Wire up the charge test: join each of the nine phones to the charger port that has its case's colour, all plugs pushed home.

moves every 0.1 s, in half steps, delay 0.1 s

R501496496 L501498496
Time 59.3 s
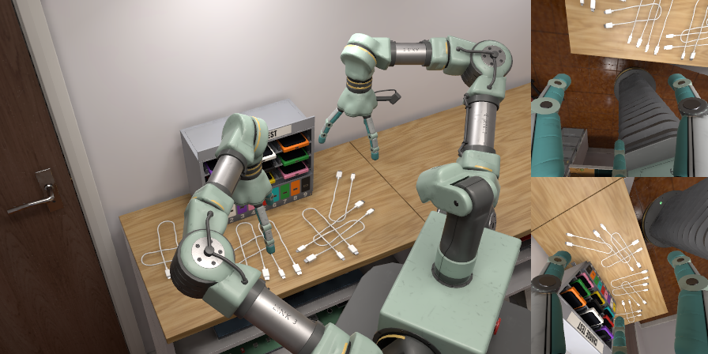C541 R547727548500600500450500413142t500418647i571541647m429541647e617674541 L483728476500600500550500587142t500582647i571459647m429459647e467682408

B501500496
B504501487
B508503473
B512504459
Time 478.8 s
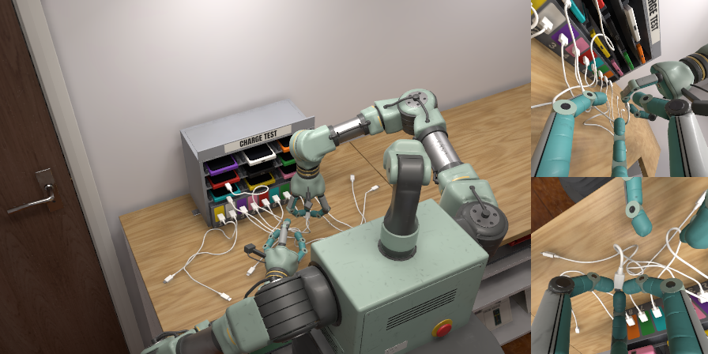C541 R518787543500600499418501557011t500483632i510508632m490505632e586709548 L506785524518501598500400501043t500530646i525485646m474485647e437785428

R504496501500510500500t500507496i495490494m502500498 L552504520
hold
hold
hold
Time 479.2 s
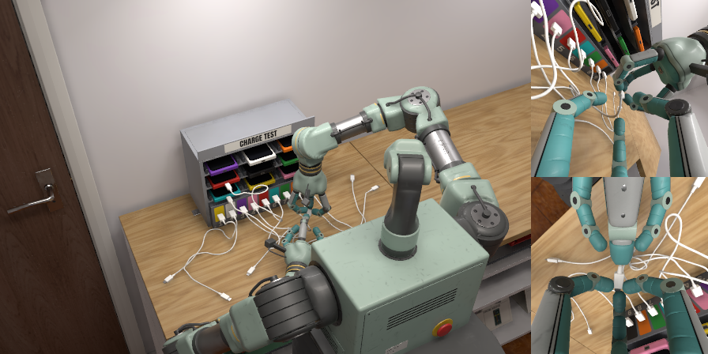C541 R520787544500600499424501565011t500483632i510507632m491505630e587708548 L516787529518501598500400501043t500530646i525485646m474485647e445790436

L502498498
hold
Rm500499500
hold
hold
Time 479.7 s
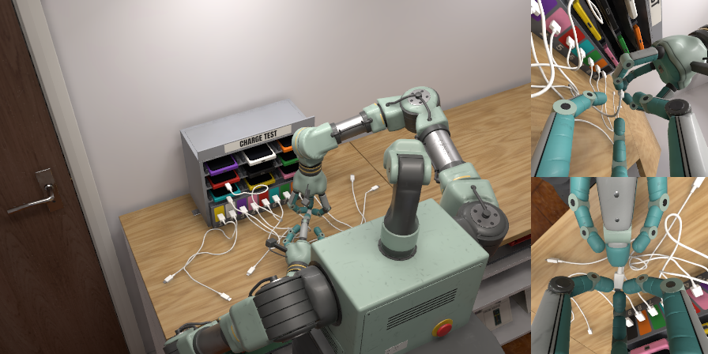C541 R519787544500600499424501565011t500483632i510507632m491505630e587708548 L517787529518501598500400501043t500530646i525485646m474485647e445790436

R501498496 L498498498
hold
hold
hold
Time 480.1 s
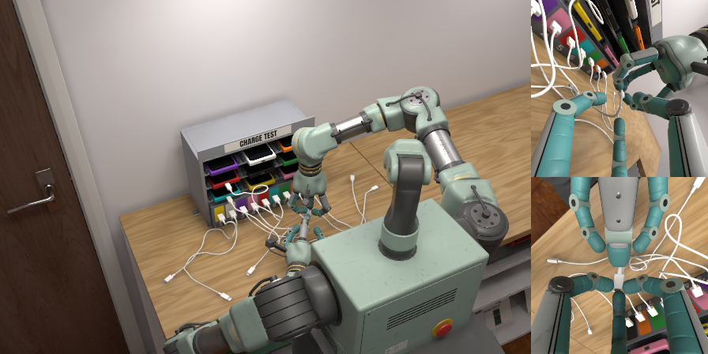C541 R519787544500600499424501565011t500483632i510507632m491504630e587708548 L516787529518501598500400501043t500530646i525485646m474485647e445790436

hold
R500496498 L501498510496508499500t500496500i496502500m504503500
L501498522494516499500
L503498537492520497500t500496500m504503500
L506498543492518497500t500496500i496502500m505503500
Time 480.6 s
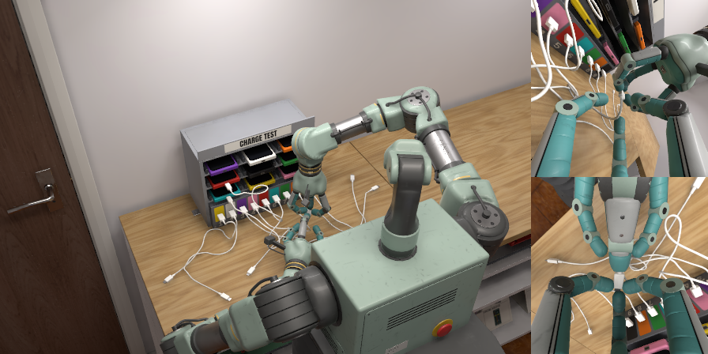C541 R519787544500600499424501565011t500483632i510507632m491504630e587708548 L517787531523503597500400503037t500527646i522487646m477487647e444788438

Rt500507495 L508498540t500496500i496502500m505502500
L510498532t500496500i496502500m505502500
Rm499500500 L509498522t500496500i496502500m505503500
L508498513500502502500t500496500i496502500m505503500
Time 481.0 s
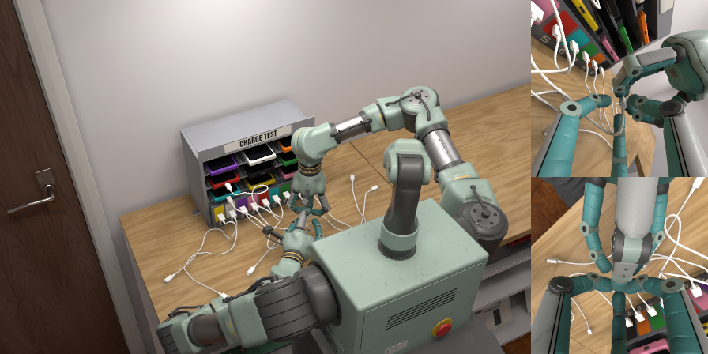C541 R519787544500600499424501565011t500483632i510507632m491504630e587708548 L518787537529505596499400506027t500522646i518489646m482489647e441784443

Lt500496500i496502500m505503500
Rt500507496i495491495m504499497 Lt500496500i496503500m505503499
L500498500500500500500t500496500i496503500m505503499
Ri495490494m502500499 Lt500496500i496503500m505503500
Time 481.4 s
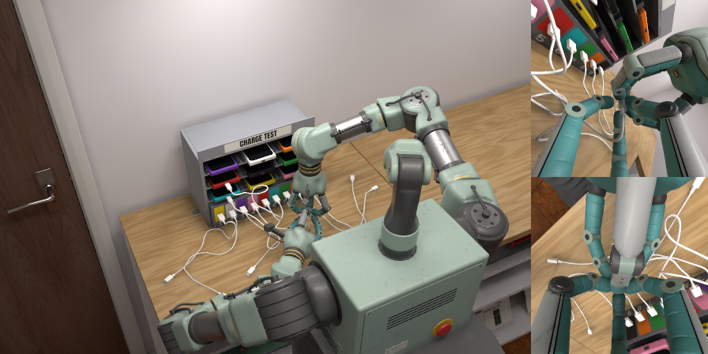C541 R519787544500600499424501565011t500483632i510507633m491505630e587708548 L518787539530505595500400506016t500517646i514492646m488493647e442783445

Lt500500501i496502500
Lt500501500i496502500m504502500
Li496502500m505503500
Li496503500m500500499
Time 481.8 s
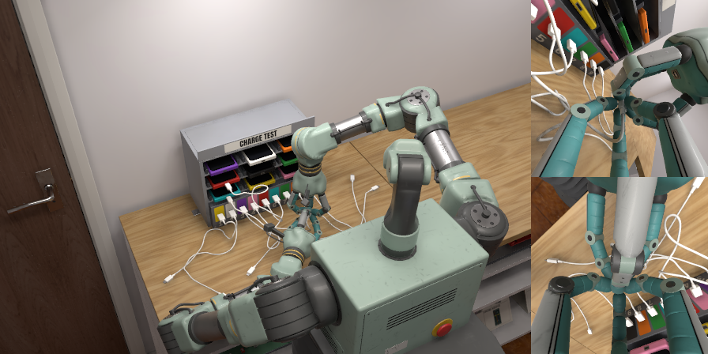C541 R519787544500600499424501565011t500483632i510507633m491505630e587708548 L518787539530505595499400506009t500517647i509494647m492495647e442783445

Li496503500
Li495503500m499500499
Lt500486493i483510488m519511488
Lt500472483i469518470m534520471
Lt500463472i462523452m541524453
Lt500465474i462522454m539523455
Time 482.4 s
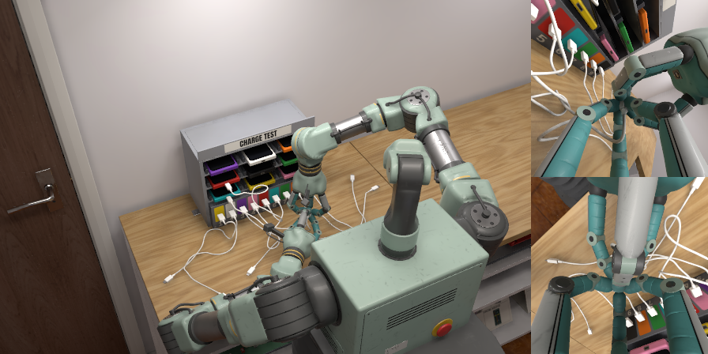C541 R519787544500600499424501565011t500483632i511507633m491505630e587708548 L518787539529505595499400506002t500515646i505497646m495497645e442783445

Rt500505496i495494495m500499499
Rt500502499i498498499m500499500
Rt500499500i501500500m499500500
Rt500498500i502501500m498502500
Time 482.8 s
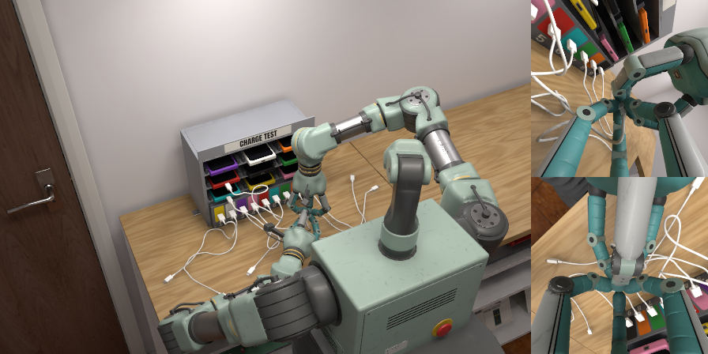C541 R519787544500600499424501565011t500483632i511507633m491505630e587708548 L518787539529505595499400506001t500514645i505497646m496497645e442783445

Rt500496500i503502500m497503500
Rt500495500i504503500m496503500
Rt500488501i512507500m487507502
Rt500488501i514507500m485509502 L502498498
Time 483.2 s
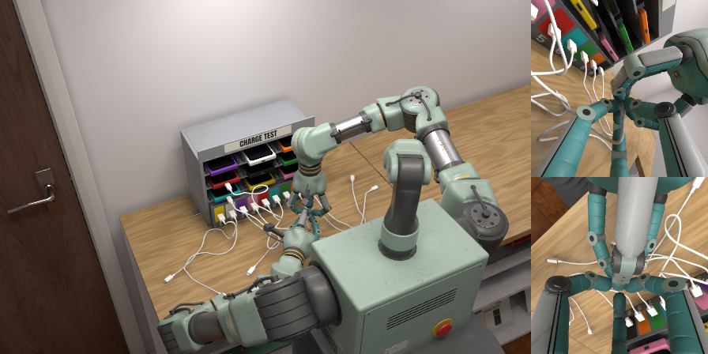C541 R519787544500600499424501565018t500479632i513509633m489507630e587708548 L518787539529505595499400506001t500514645i505497646m496497645e442783445

Rt500491500i512506500m487508502
Rt500496500m492505501
Rt500499500
R504490501
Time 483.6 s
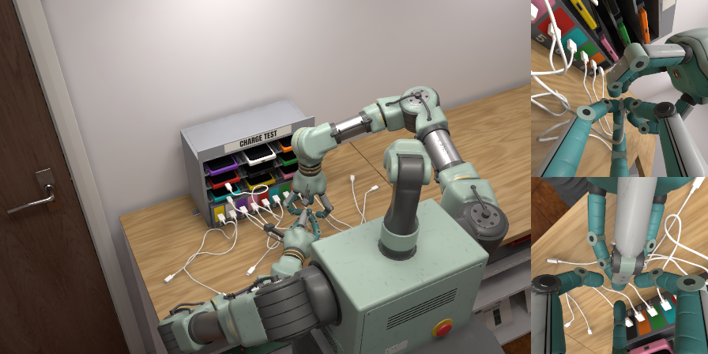C541 R519787544500600499424501565046t500468632i526516633m474515632e587708548 L518787539529505595499400506001t500514645i505497646m496497645e442784445

R507480505
R524468518e526492502
R544460529500498500500e546488503
R569464542500486500500e570494504 L503496505498494500500
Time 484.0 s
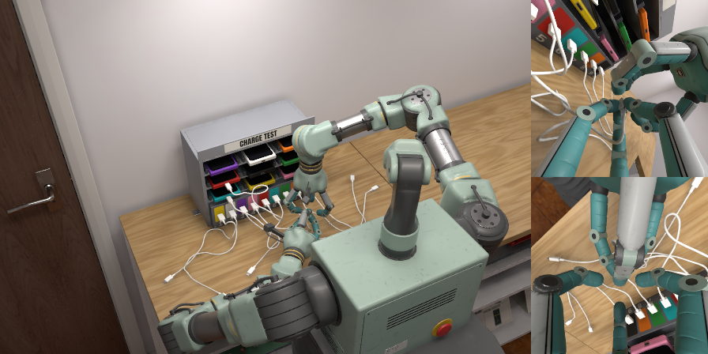C541 R520785545500600499424501565048t500468633i527516633m473516632e588707548 L518787539529505595499400506001t500514645i505497646m496497645e442784445

R583472552500470500500e584504504 L506494515496486501500
R586486561502446500500e584522504 L510494530494472501500
R579496566502424500500e578538503 L512494546490460503500
R573504567502406500500 L514496557488448502500
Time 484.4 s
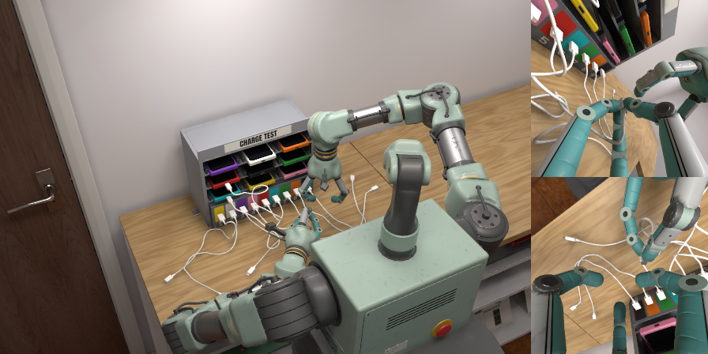C541 R531780553500600499416500555048t500468633i527516633m473516632e600706548 L519787541524507597499400507001t500514645i505497646m496497645e445785447

R567506568502398500500 L515494565489442505500
R563506566502398500500 L515496567493438503500
R558506561502404498500 L514496569501436504500
R546504547502422498500 L510496570506438503500
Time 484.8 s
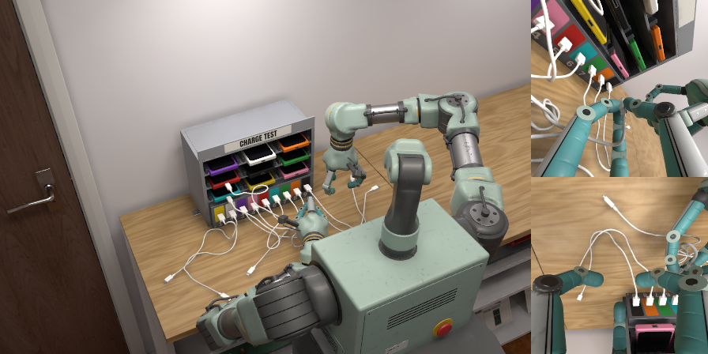C541 R542781564499600499400499506048t500468633i527516633m473516632e611714549 L520787551495512599498401512001t500514645i505497646m496497645e465794456

R534504533502442498500 L506496570510446503500
R518500519500464500500 L496494568508460503500
R507498507500482500500 L487496565506472503500
L482494552
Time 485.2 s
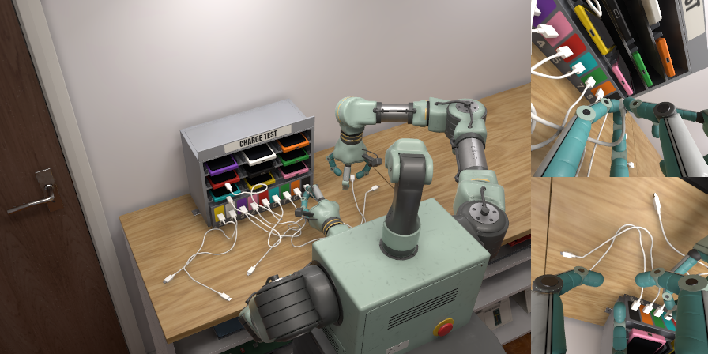C541 R549783571500600500405500468048t500468633i527516633m473516632e615718548 L520787564463508593497400508001t500514645i505497646m496497645e490795465

L484496538
L489496521
hold
hold
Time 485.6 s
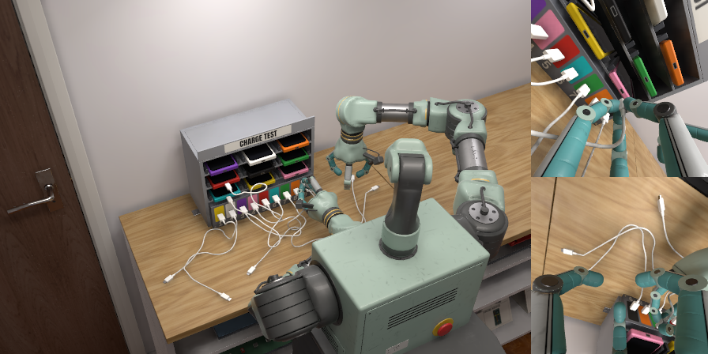C541 R549783571500600500406500467048t500468633i527516633m473516632e615718548 L518786570459507591497400507001t500514645i505497646m496497645e492793468

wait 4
R496496497 L496496497
hold
hold
hold
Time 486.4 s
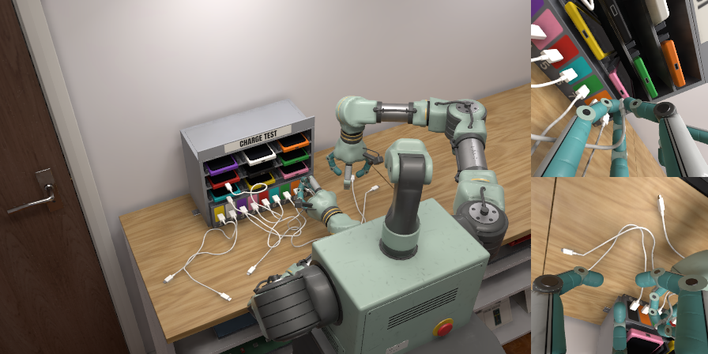C541 R549782571500600500406500467048t500468633i527516633m473516632e615718548 L517786571459507591497400507001t500514645i505497646m496497645e492793469

hold
L495496507496498497500e502488516
L491498519490494497500
L488496527490494497500
L488498527
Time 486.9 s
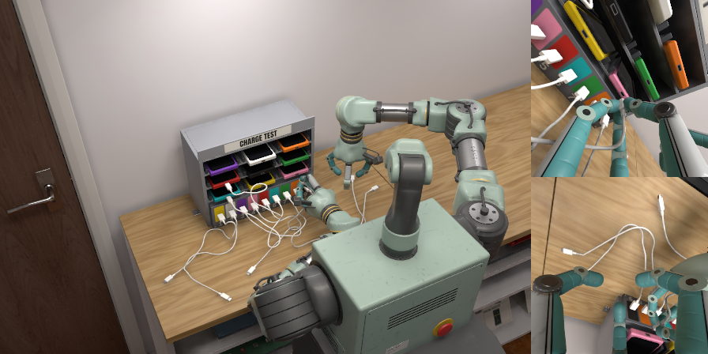C541 R549782571500600500406500467048t500468633i527516633m473516632e615718548 L517786572458510590496401509001t500514645i505497646m496497645e492792470

L489498521
L490496517
L490496515
L488496514
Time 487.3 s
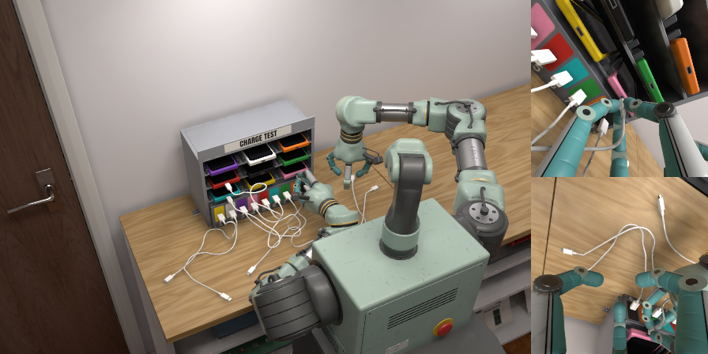C541 R549782571500600500406500467048t500468633i527516633m473516632e615718548 L515787576457512589495401511001t500514645i505497646m496497645e493790473

L486496516
L483496522t500467476
L480496527
R498500500 L477496531t500467476
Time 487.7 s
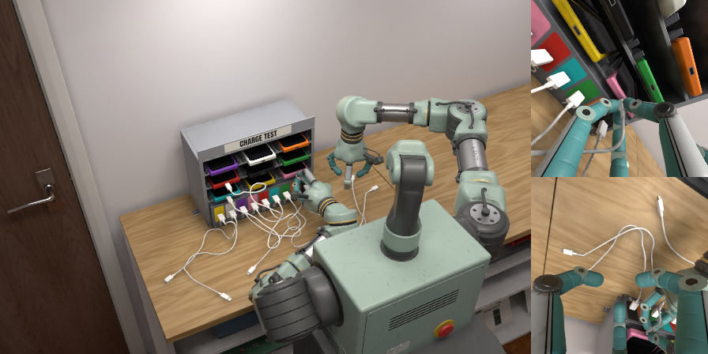C541 R549782570500600500406500467048t500468633i527516633m473516632e615718548 L515787577457512589495401511001t500513644i505497646m496496645e492789474

hold
hold
L486498514502500500500t500469477
L489498508504500503500
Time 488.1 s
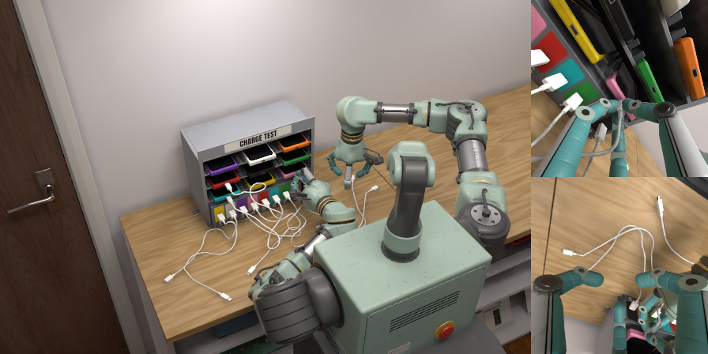C541 R549782570500600500406500467048t500468633i527516633m473516632e615718548 L514787579457512590495401511001t500512643i505495646m496495645e492788475

L492500503506500503500
L494498497506498503500
L494498497
hold
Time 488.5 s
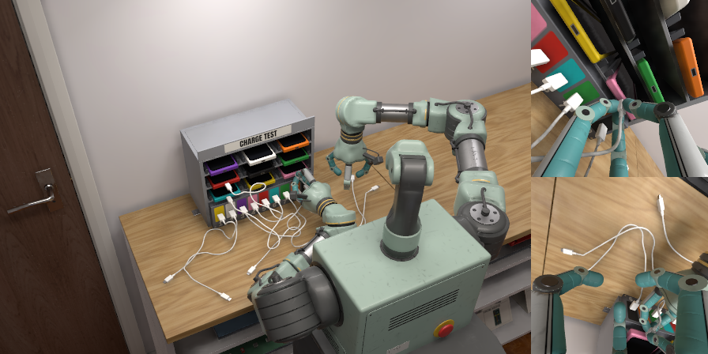C541 R549783571500600500406500467048t500468633i527516633m473516632e615718548 L514787578457510590496400509001t500513644i505496646m496496645e492788474

L494498499502500500500
hold
hold
hold
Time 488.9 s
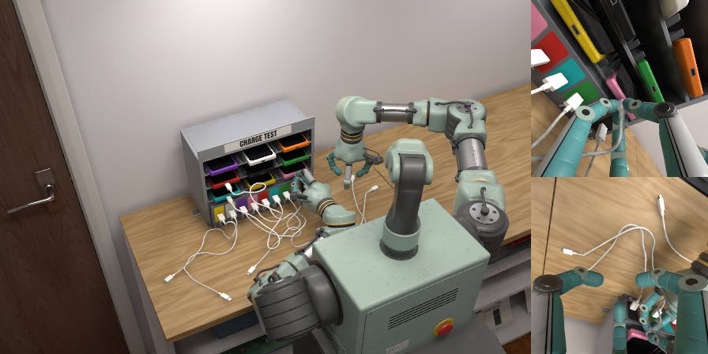C541 R549782571500600500406500467048t500468633i527516633m473516632e615718548 L514787578457509590496400508001t500513644i505496646m496496645e492789474

L498496498
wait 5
Li463523455
Li464523455m537524456
Lt500476485i472518471m528519471
Lt500493497i492506494m507506494
L496496499t500501500i504500500m496500500
Lt500502500i505499500m494499500
